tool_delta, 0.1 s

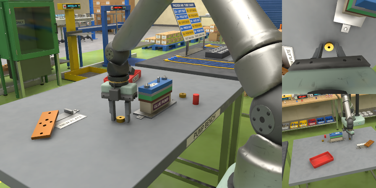R -75 368 833, 1 100 0, 94 -1 -33, 42. Base. Camera 383, 0 32 95, 100 1 0

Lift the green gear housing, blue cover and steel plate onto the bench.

R501500492500500500500
